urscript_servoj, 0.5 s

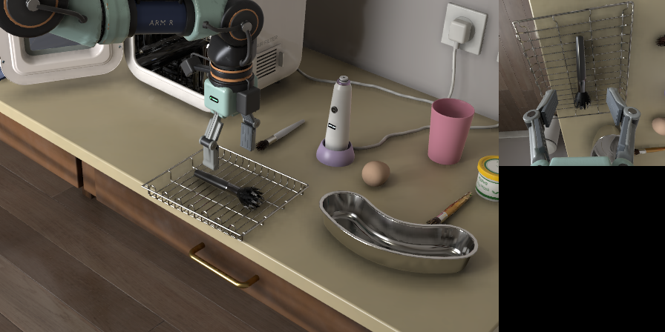R joints 21 6 76 0 -81 -109, 347 -133 85, 1 0 -100, 100 -3 1, 71. Torso joints 545. Camera -494 -884 778, 64 54 -54, 66 -75 4
servoj([0.3670, 0.1059, 1.3185, 0.0016, -1.4140, -1.9069])
rq_move(66)
set_torso([0.545])

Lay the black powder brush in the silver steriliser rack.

servoj([0.4126, 0.1059, 1.4524, 0.0051, -1.5587, -1.9519])
rq_move(43)
